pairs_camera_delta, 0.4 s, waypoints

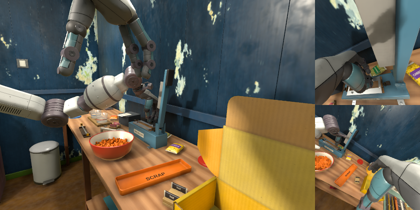R -91 -70 297, -2 98 18, 81 -9 58, 119, tips 21 -14 152, 30 130 154, 6 130 155. L -34 75 846, -2 98 18, -56 14 -82, 18, tips 25 -40 153, 33 -83 153, 9 -73 156. Base. Camera 345, 2 -98 -18

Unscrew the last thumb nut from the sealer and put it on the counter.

R: position x=+0 y=+0 z=+0 thumb thumb_x=+0 thumb_y=+0 thumb_z=+0 | L: position x=-75 y=-14 z=-11 rotation rx=-0.4 ry=+6.5 rz=+1.0 grip=-15 thumb thumb_x=-6 thumb_y=-17 thumb_z=-5 index index_x=+0 index_y=+0 index_z=-1 middle middle_x=-2 middle_y=+17 middle_z=-8 | base forward=+0 left=+0 turn_left=+0.0
